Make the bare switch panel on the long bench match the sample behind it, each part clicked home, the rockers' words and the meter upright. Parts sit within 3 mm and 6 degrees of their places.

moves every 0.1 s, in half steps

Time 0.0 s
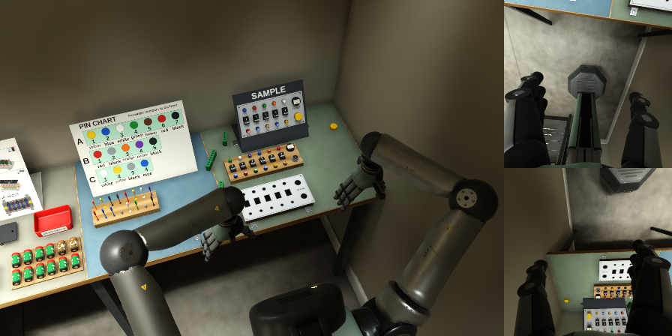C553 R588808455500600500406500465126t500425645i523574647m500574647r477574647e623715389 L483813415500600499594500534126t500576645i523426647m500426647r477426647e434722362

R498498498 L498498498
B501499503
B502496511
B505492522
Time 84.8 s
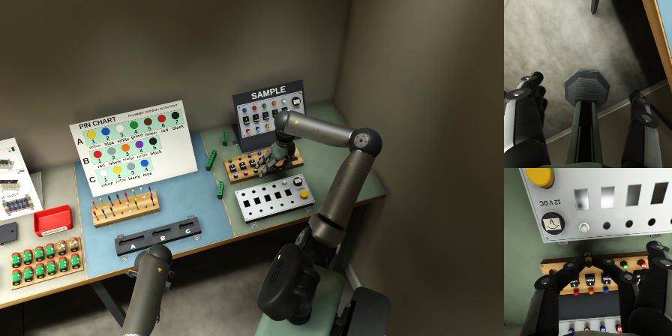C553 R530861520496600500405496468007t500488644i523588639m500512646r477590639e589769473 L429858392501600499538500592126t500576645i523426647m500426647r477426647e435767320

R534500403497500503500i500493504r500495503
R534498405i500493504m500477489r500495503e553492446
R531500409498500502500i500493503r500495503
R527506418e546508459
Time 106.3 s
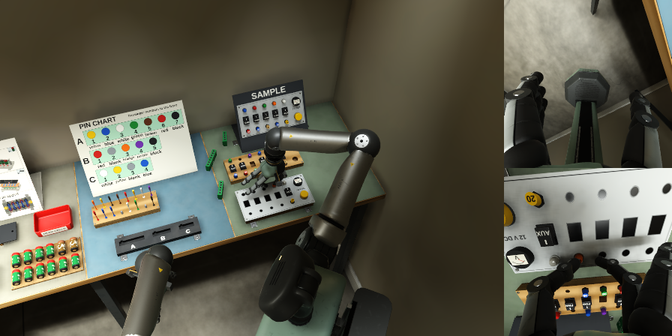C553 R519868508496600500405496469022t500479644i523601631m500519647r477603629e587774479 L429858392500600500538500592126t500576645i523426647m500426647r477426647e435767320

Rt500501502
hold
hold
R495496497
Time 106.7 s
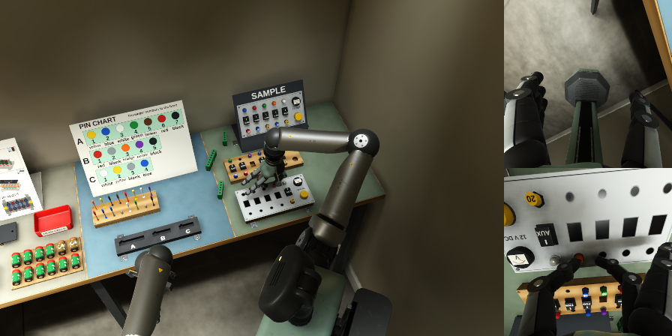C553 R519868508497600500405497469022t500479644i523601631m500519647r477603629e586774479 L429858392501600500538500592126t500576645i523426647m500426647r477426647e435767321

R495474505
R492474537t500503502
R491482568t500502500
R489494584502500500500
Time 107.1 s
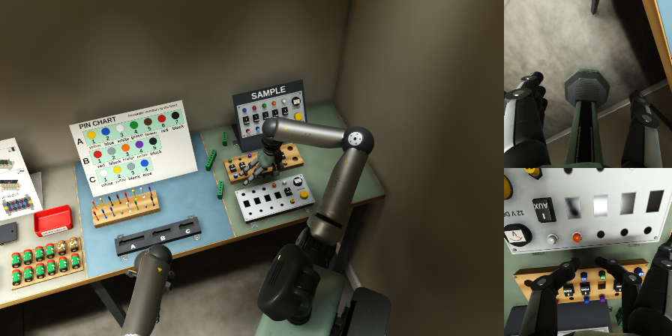C553 R516865518496600499405495469021t500480646i523601631m500519647r477603629e583773480 L429858392501600499538500593126t500576645i523426647m500426647r477426647e435767320

R489504584502500498500t500500499
R492518564t500499499
R496530538
R498530518
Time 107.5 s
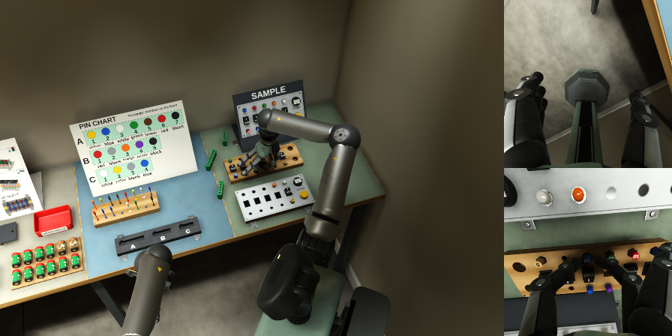C553 R515870531497600499405496469021t500480645i523601631m500519647r477603629e574776485 L429858392501600499538500592126t500576645i523426647m500426647r477426647e435767320

R501522504e488508508
R500510498
hold
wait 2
Rt500502500m500498500
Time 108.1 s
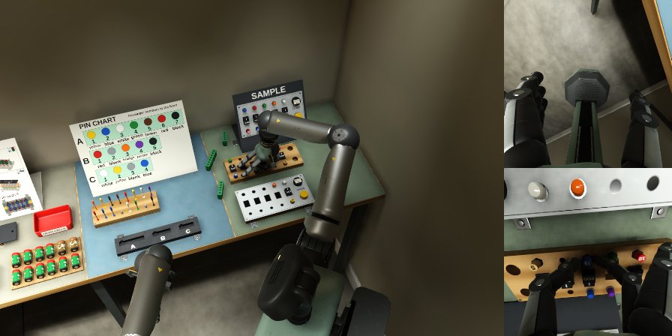C553 R515872531496600499405496469021t500479645i523601631m500518647r477603629e573777486 L429858392501600499538500592126t500576645i523426647m500426647r477426647e435767320

R503500497t500505500m500494500
Rt500505500
Rt500505500m500494500
R500496498t500505500m500496500
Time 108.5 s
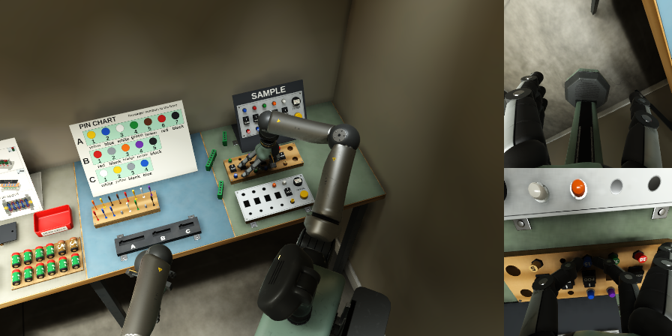C553 R515873531496600499405496469011t500484645i523601631m500513647r477603629e574777486 L429858392501600499538500592126t500576645i523426647m500426647r477426647e435767320

Rt500503499i500501499m500495498
R500496498t500508496i500499501m500486493r500497503
R501492496t500513493i500496504m500478488r500494505
R501474496t500515493i500493506m500477488r500494505
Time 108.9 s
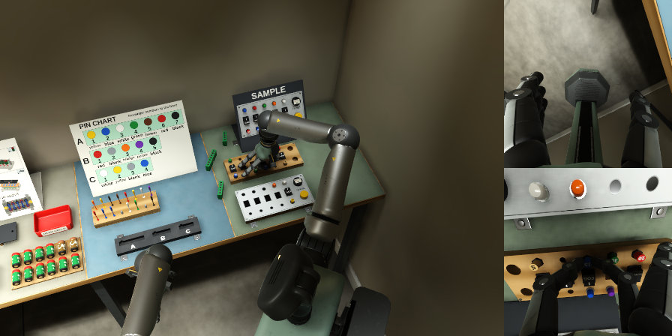C553 R515871531496600499405496469007t500486644i523598633m500511646r477599633e573777486 L429858392501600499538500592126t500576645i523426647m500426647r477426647e435767320

R504456493i500493506r500494505
R510448476i500494505m500478489r500494505
R517450453i500495504r500494505
R525466426t500510496i500496503m500485493r500494504e540464460
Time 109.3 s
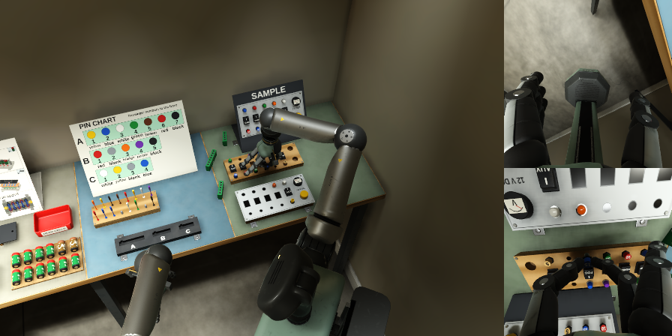C553 R517861525496600500405496469007t500486644i523591639m500511646r477592638e577772482 L429858392501600499538500592126t500576645i523426647m500426647r477426647e435767320

R533486409t500506498m500490496e551468454
R537496402498500502500e561486456
R534498403497500503500m500489496
R534500403t500509497m500486495
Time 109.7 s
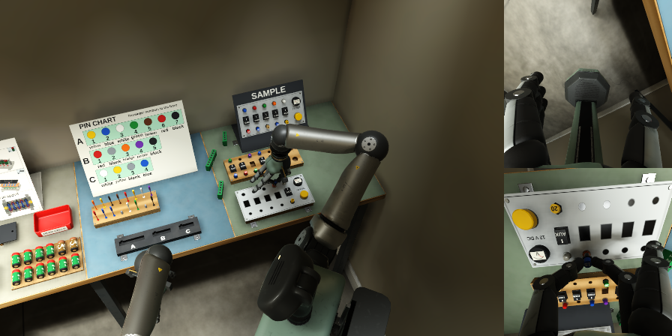C553 R524861504495600499405495469008t500486644i523589640m500511646r477585643e591768471 L429858392501600499538500592126t500576645i523426647m500426647r477426647e435767320

R531500407498500502500t500510496m500484493e557512466
R526506420t500512495m500482491e547516474
R522512439t500513494m500480490
R512518464t500514494m500479490
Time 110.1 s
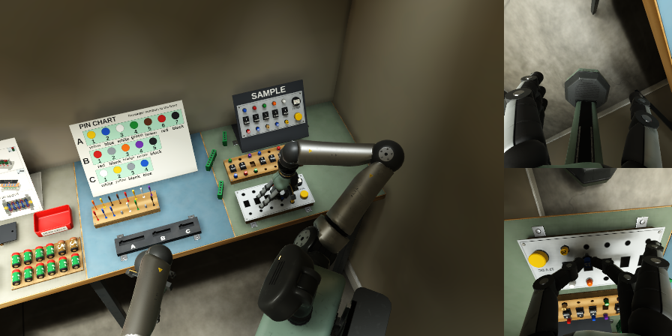C553 R529863489494600499405494469007t500486644i523589640m500511646r477585643e601770464 L429858392501600499538500592126t500576645i523426647m500426647r477426647e435767320

R506520483t500512495m500482492
R501514494t500507498i500499501m500489496r500503498
Rt500506498m500490496r500504498
hold
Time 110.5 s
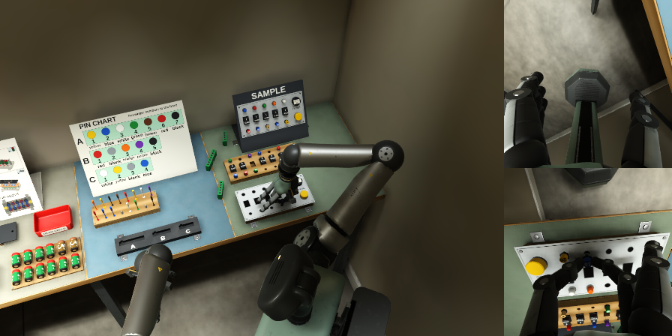C553 R530865488494600498405494469008t500485645i523588641m500511646r477586642e602771465 L429858392501600499538500592126t500576645i523426647m500426647r477426647e435767320

hold
R500502498502498502500
R500506498503498503500
R500508498
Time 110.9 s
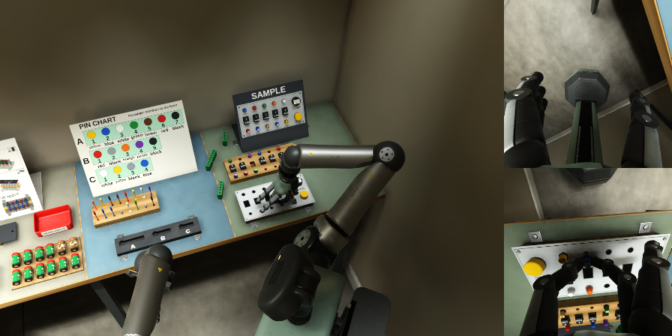C553 R529866488493600499406493468008t500485645i523588641m500511646r477588640e603772464 L429858392501600499538500592126t500576645i523426647m500426647r477426647e435767320

R502510498
R500512498
R501514496
R501512496
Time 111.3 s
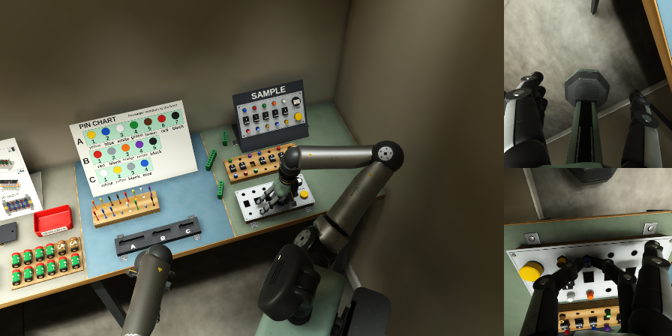C553 R530870488493600499406493468008t500485645i523588641m500511646r477588640e602773466 L429858392501600499538500592126t500576645i523426647m500426647r477426647e435767320

R500510498
hold
Rt500507497m500489495r500499500
Rt500509496m500486494
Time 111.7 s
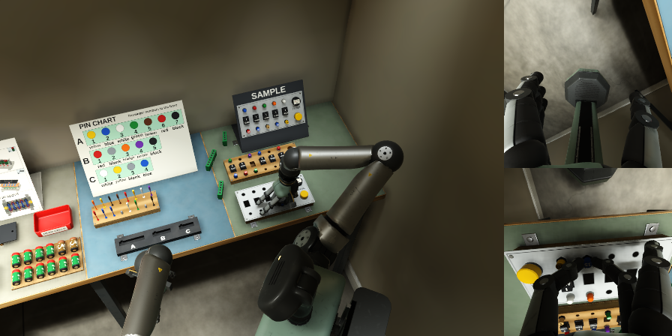C553 R529870488493600499406493468008t500486644i523588641m500511646r477587641e602773466 L429858392501600499538500592126t500576645i523426647m500426647r477426647e435767320

Rt500510496m500484493r500498501
Rt500508497m500487495r500498501
Rt500503499m500496498r500499500
Rt500499500m500501500r500501500
hold
Rt500499500m500501500
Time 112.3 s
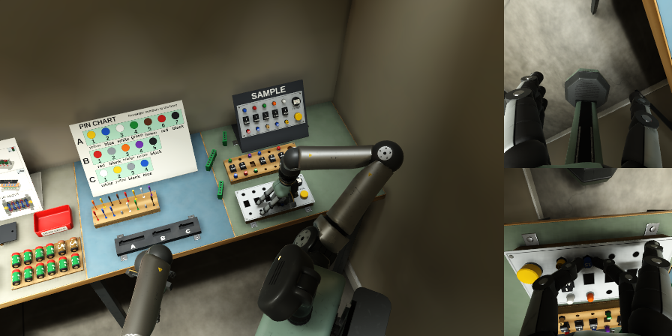C553 R529871488493600499406493468010t500485644i523588641m500513646r477588641e602773466 L429858392501600499538500592126t500576645i523426647m500426647r477426647e435767320

Rt500498500r500499500
Rt500496500m500503500r500501499
Rt500494500m500504500r500503498
Rr500503498
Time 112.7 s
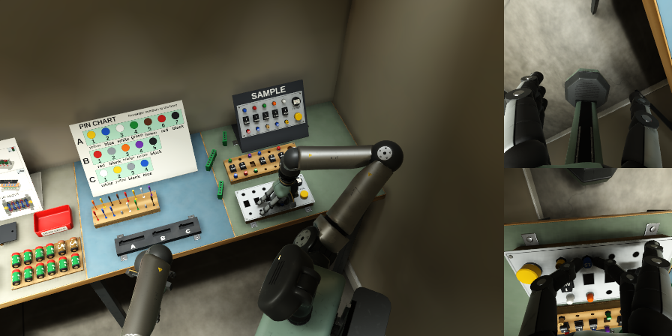C553 R529871488493600499406493468015t500482644i523588641m500515646r477585642e602773466 L429858392501600499538500592126t500576645i523426647m500426647r477426647e435767320

Rt500495501r500503498
Rt500496501r500504497
Rr500504498
R502496498
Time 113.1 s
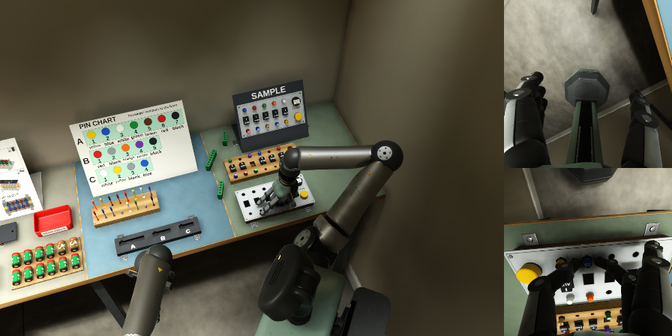C553 R529871488493600499406493468020t500479644i523588641m500517646r477587641e602773466 L429858392501600499538500592126t500576645i523426647m500426647r477426647e435767320

R500478498t500497501r500504497
R495462495500500498500t500499501i500502499r500501499
R482474490498502498500t500502500i500508495m500501500r500507495
R470498489498502498500i500506495r500509493
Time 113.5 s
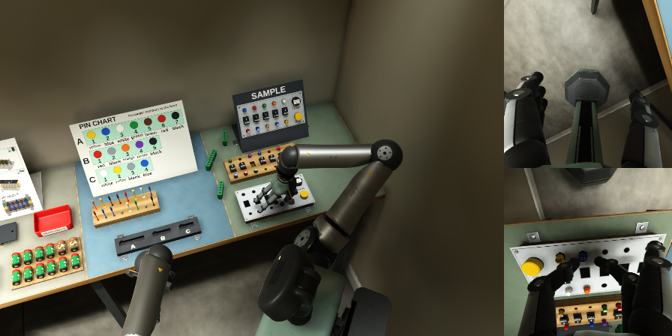C553 R527866487494600499405494469022t500478645i523592638m500518646r477592638e601772466 L429858392501600500538500592126t500576645i523426647m500426647r477426647e435767320

R477516493498500498500i500506496m500501500r500509493
R493522496i500509493r500508494
R501526496
R501534496t500500501
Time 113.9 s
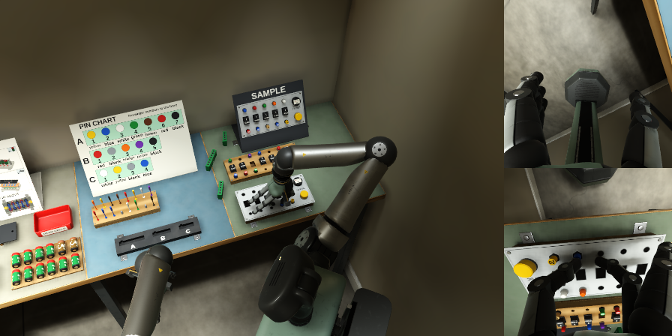C553 R525867486496600500405496469019t500481643i523600631m500518647r477601631e597772470 L429858392500600500538500592126t500576645i523426647m500426647r477426647e435767320

Rt500499502i500502498
R495532495t500497504
Rr500502498
Rt500495505i500502498
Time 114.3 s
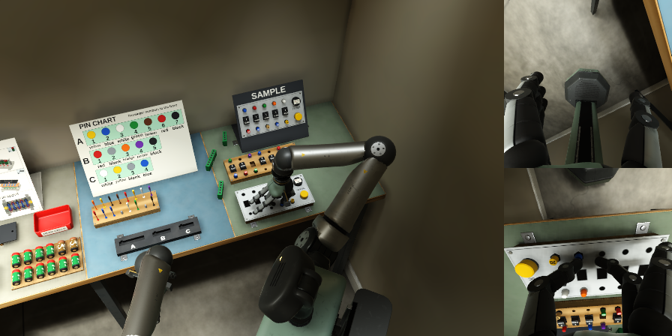C553 R526868487497600500405498469018t500482642i523599632m500518647r477600632e597773471 L429858392501600500538500592126t500576645i523426647m500426647r477426647e435767321

R495526495t500493505i500503497m500502500
R492504498t500492505i500504496r500503497
R488482506t500492505
R466478531t500494504i500503498r500504496
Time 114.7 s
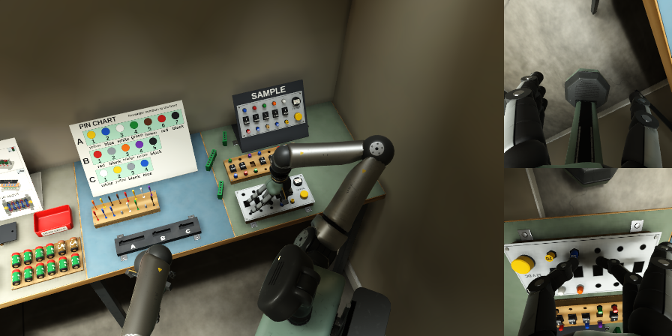C553 R523865488496600499405496468027t500475647i523599632m500520647r477600632e596772471 L429859392501600499538500593126t500576645i523426647m500426647r477426647e435768320

R444482557t500500501r500503497
R431492570t500503498i500503497e422492546
R428500572e410478535
R428500572502500500500r500503498e409482533
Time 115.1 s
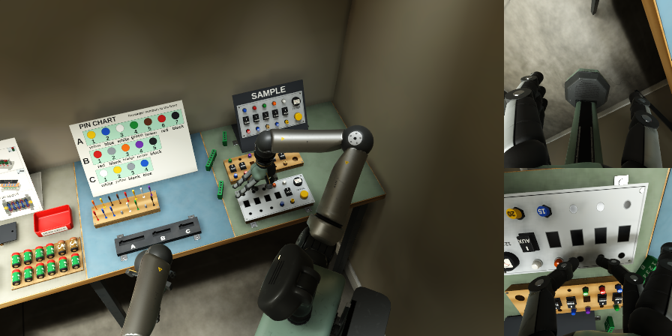C553 R508865504496600498405495469025t500477646i523602629m500520647r477599632e581770479 L429858392501600499538500592126t500576645i523426647m500426647r477426647e435767320

R428500572t500501499e409494533
R428500572502500500500r500503497e407500528
R430500572e406506524
R431500570
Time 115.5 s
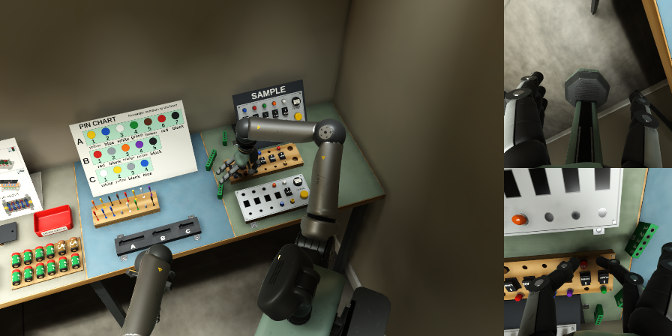C553 R493865520496600498405496469025t500478645i523603629m500520647r477602629e561770485 L429858392501600499538500592126t500576645i523426647m500426647r477426647e435767320

R431502569
R447514554
R463526537
R481530518
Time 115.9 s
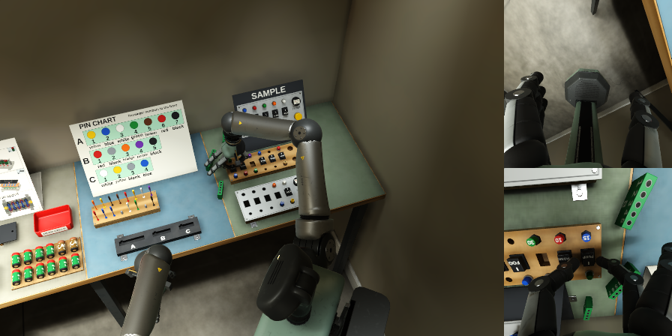C553 R482870531497600498405496469025t500478645i523603629m500520647r477603629e544772487 L429858392501600499538500592126t500576645i523426647m500426647r477426647e435767320

R495526503
R503514497
R503502497
hold
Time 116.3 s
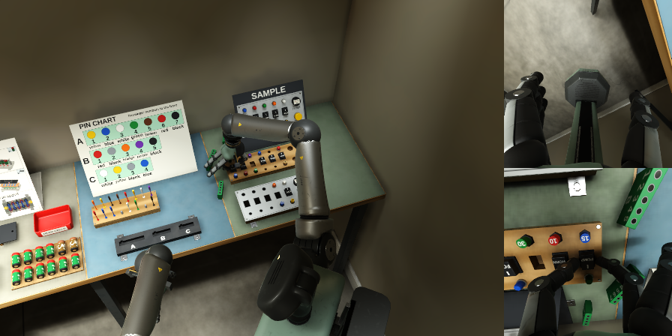C553 R482873531496600499405496469024t500478645i523603629m500520647r477603629e543774488 L429858392501600499538500592126t500576645i523426647m500426647r477426647e435767320

hold
Rt500502500m500498500
R503500497t500505500m500495500
Rt500505500
Rt500505500m500495500
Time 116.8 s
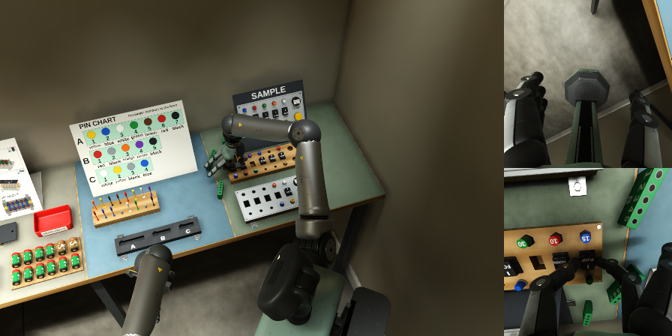C553 R482873531496600499405496469018t500481645i523603629m500517647r477603629e543774488 L429858392501600499538500592126t500576645i523426647m500426647r477426647e435767320

R500498498t500504499i500499501m500495498r500499501
Rt500509496i500495504m500486494r500495504
Rt500514493i500494505m500478489r500494505
R501492496t500515493i500494505m500478489r500494505
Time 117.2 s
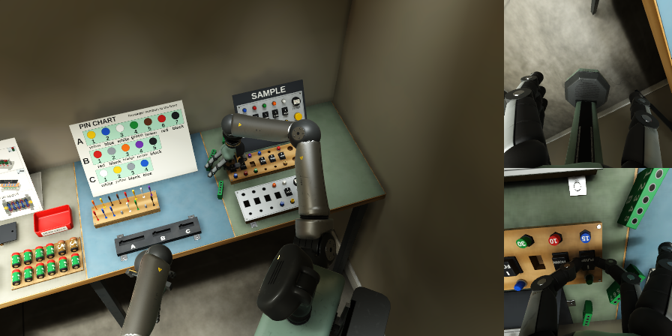C553 R482873531496600499405496469015t500483644i523599632m500515646r477599632e543774488 L429858392501600499538500592126t500576645i523426647m500426647r477426647e435767320

R501474496t500515494i500494505m500477490r500494505
R505454495i500494505r500494505
R520446484i500493505r500493505
R538448470i500493504r500493504
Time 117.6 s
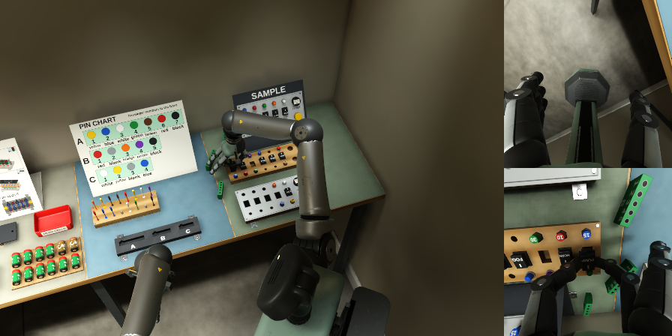C553 R483865530496600499405496469014t500483644i523592638m500515646r477592638e546770486 L429858392501600499538500592126t500576645i523426647m500426647r477426647e435767320

R559466456i500494504r500494504
R574486445i500494504r500494504
R581496440i500494503r500494503
R582498438i500497501r500497501
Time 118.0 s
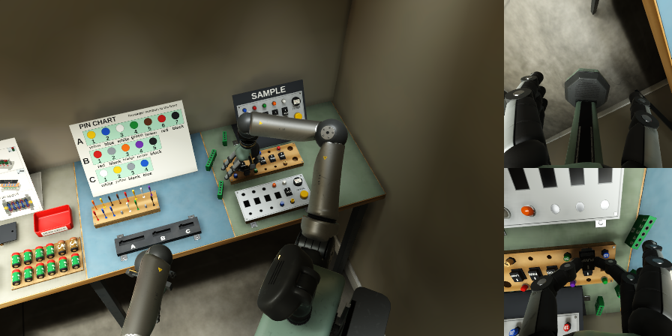C553 R498861520495600499405495468014t500483644i523584643m500515646r477584643e565770484 L429858392501600499538500592126t500576645i523426647m500426647r477426647e435767320

R582500438e586496472
R582498438498500500500i500497501r500497501e576478456
R579496440i500495502r500495502e574484453
R576498443e571496457
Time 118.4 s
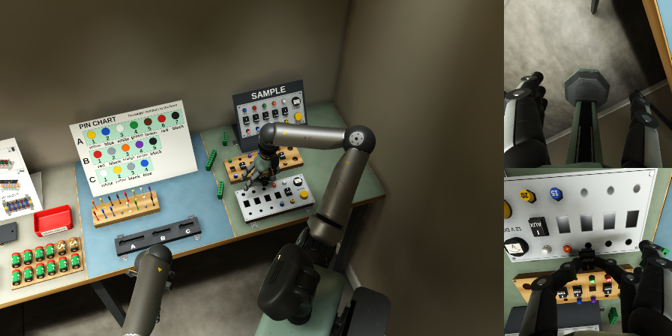C553 R515861507495600499405495468014t500483644i523580644m500515646r477580644e585768476 L429858392501600499538500592126t500576645i523426647m500426647r477426647e435767320

R564506453500500500500e558500462
R549514464e541502472
R528520478e521506490
R510520490e503506503
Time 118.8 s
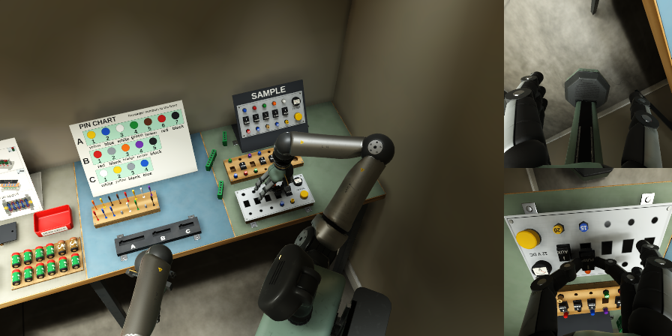C553 R526864499495600499405495468014t500483644i523578645m500515646r477578645e595769469 L429858392501600499538500592126t500576645i523426647m500426647r477426647e435767320

R503514497
hold
hold
hold
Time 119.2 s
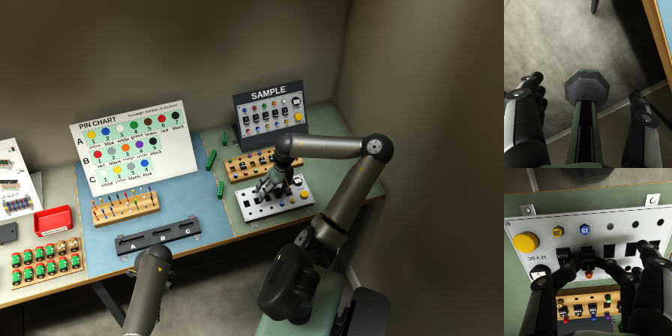C553 R526866499495600499405495468014t500483644i523578645m500515646r477578645e595769469 L429858392501600499538500592126t500576645i523426647m500426647r477426647e435767320

R501500496
R500504498498502498500
R500508498
R500508498500500500500
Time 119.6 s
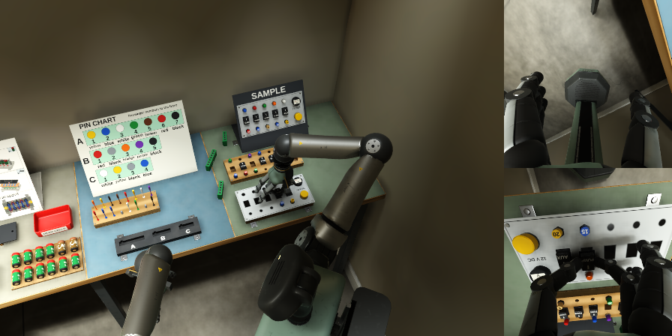C553 R526867499496600498405496469014t500483644i523578645m500515646r477578645e594770470 L429858392501600499538500592126t500576645i523426647m500426647r477426647e435767320

R500512498
R503514497
R503512497
R500510498
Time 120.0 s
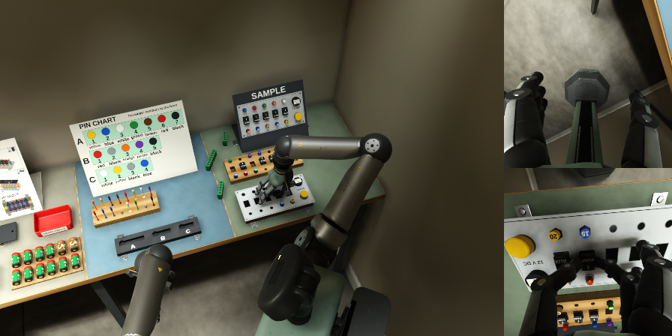C553 R526870499496600498405495469014t500483644i523578645m500515646r477578645e594771471 L429858392501600499538500592126t500576645i523426647m500426647r477426647e435767320

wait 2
Rt500511496m500483493
Rt500504499m500494498
Rt500499500m500500501
Rm500501500
Rt500499500
Rt500499500m500500499
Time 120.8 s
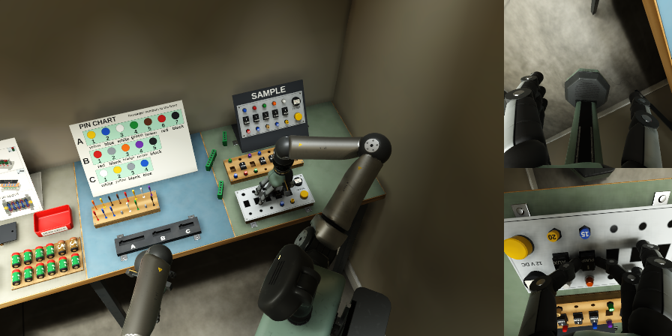C553 R526871499496600498405495469018t500481644i523578645m500517646r477578645e594771472 L429858392501600499538500592126t500576645i523426647m500426647r477426647e435767320

Rt500498500m500502500
Rt500497500m500502500
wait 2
Rt500498500
hold
R502494498
R499478496
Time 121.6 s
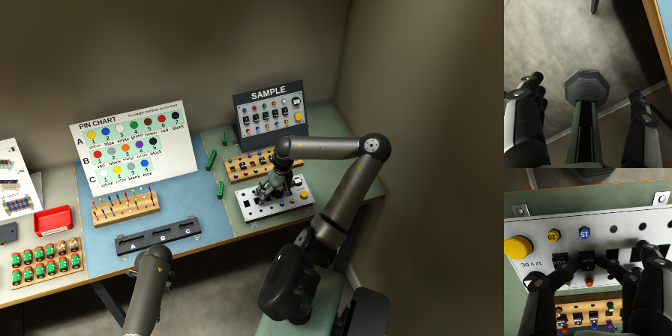C553 R526871499496600498405495469022t500479644i523578645m500519646r477578645e594771472 L429858392501600499538500592126t500576645i523426647m500426647r477426647e435767320

R493464494
R480476489i500510495m500501500r500510495
R470498487t500500501i500514492r500514492
R477516491i500514492m500501500r500514492
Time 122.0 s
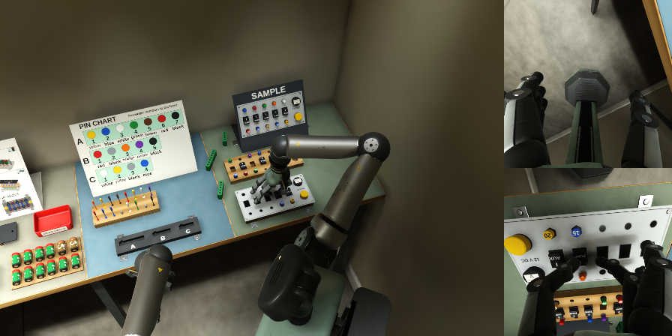C553 R522867497496600498405495469024t500478644i523586641m500519646r477586641e592770473 L429858392501600499538500592126t500576645i523426647m500426647r477426647e435767320

R493522496i500512492r500512492
R498526498i500509493r500509493
R498532498t500499501i500507494r500507494
R497532497
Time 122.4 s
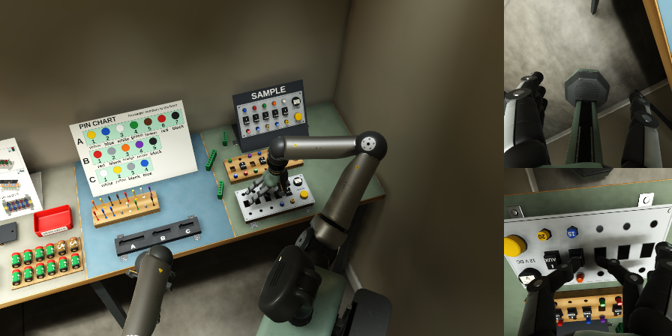C553 R522868497497600500405497469022t500480643i523598632m500520646r477598632e590771474 L429858392500600500538500592126t500576645i523426647m500426647r477426647e435767320

R497532497
R497530497497498505500t500497503i500501500r500501500
R497530497t500496504
hold
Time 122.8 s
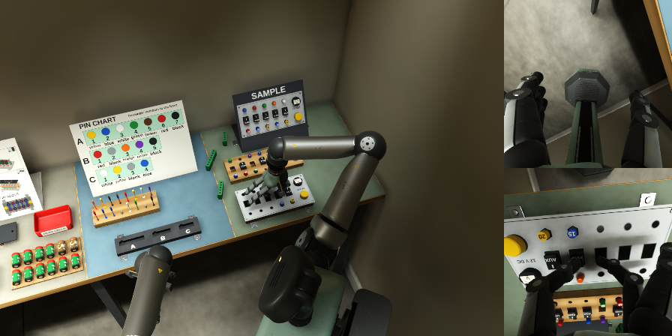C553 R522868497498600500405498469022t500480642i523601630m500520646r477601630e590771475 L429858391501600500538500592126t500576645i523426647m500426647r477426647e435767321

R497526497t500495504i500501499m500499500r500501499
R494502499t500499503
R489480504t500499502i500501499m500495499r500501499
R469474530t500507498i500496504m500486495r500496504
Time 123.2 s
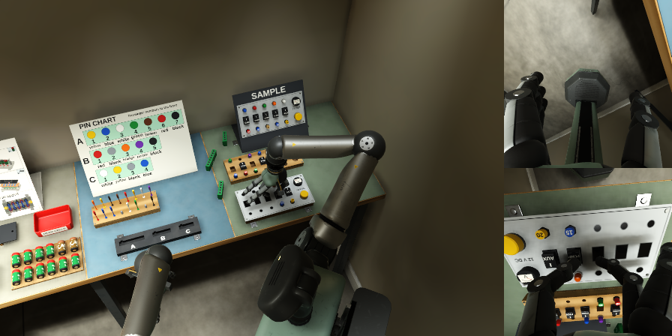C553 R520867498497600498405497469023t500478645i523602630m500518646r477602630e590771474 L429859392501600499538500592126t500576645i523426647m500426647r477426647e435768320

R446478556t500514495i500494505m500478491r500494505
R432490567500500500500t500500501i500501499m500504502r500501499e418500545
R429498570502500498500t500496502e405494538
R429502570503500497500m500514505
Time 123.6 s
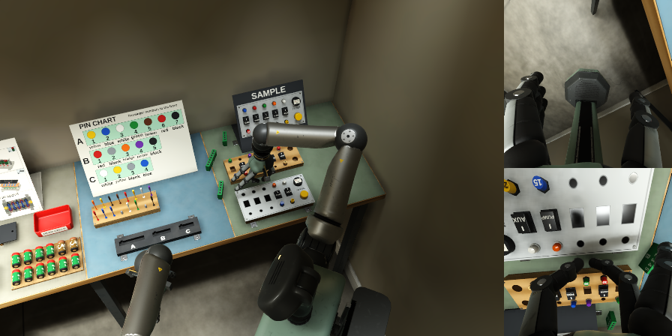C553 R507864512497600498405497469012t500483644i523600631m500512645r477600631e575770482 L429858392501600499538500592126t500576645i523426647m500426647r477426647e435767320

R428500572
R431500570502500498500
R430498572502500498500
R431500570502500498500
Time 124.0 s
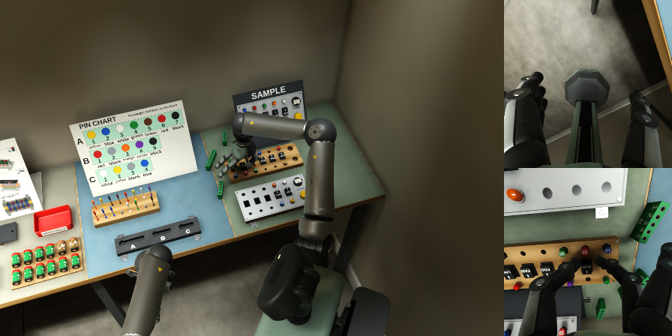C553 R491865528500600499405499469021t500480645i523602630m500519647r477602630e551769486 L429858392500600499538500592126t500576645i523426647m500426647r477426647e435767320

R432504567
R448516550
R465528535502500500500
R486530517
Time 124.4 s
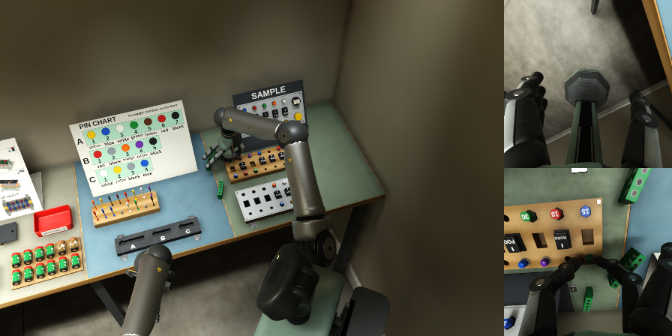C553 R479869540501600499405500469021t500480645i523602630m500519647r477602630e532774487 L429858392501600499538500592126t500576645i523426647m500426647r477426647e435767320

R497524503
R503512497
hold
hold
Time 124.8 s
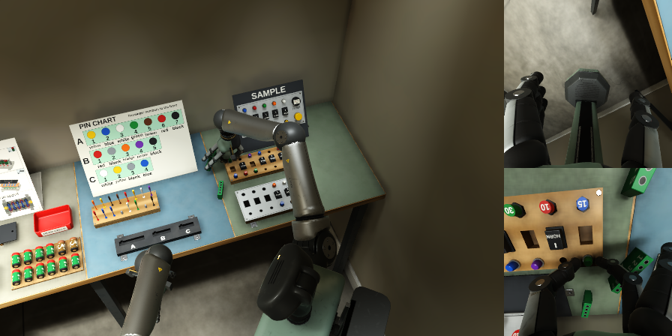C553 R479873541500600500405500469021t500480645i523602630m500519647r477602630e532776488 L429858392501600499538500592126t500576645i523426647m500426647r477426647e435767320

hold
Rt500501500m500498500
R500498498t500505500m500495500
hold
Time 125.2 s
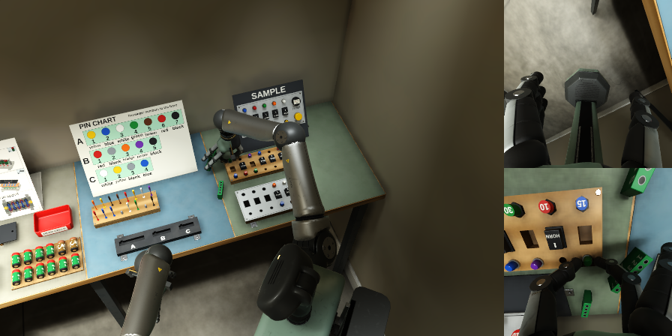C553 R479873541500600500405500469016t500482645i523602630m500516647r477602630e532776488 L429858392501600499538500592126t500576645i523426647m500426647r477426647e435767320

Rt500505500m500495500
R501498496t500505500m500495500
Rt500503499m500495498
Rt500508496i500495504m500486493r500495504
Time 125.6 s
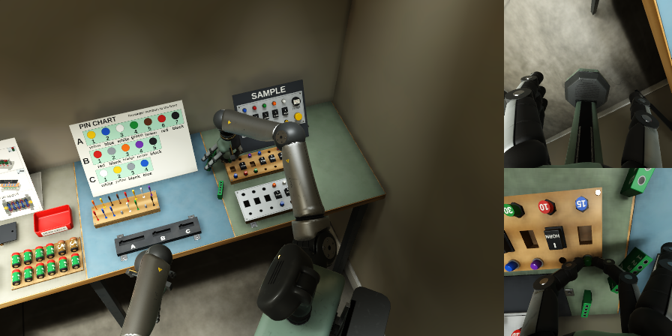C553 R479873541500600500405500469010t500485645i523602630m500513647r477602630e531776488 L429858392501600499538500592126t500576645i523426647m500426647r477426647e435767320

Rt500514493i500494505m500479489r500494505
Rt500515493i500494505m500478489r500494505
Ri500494505r500494505
Ri500493505r500493505
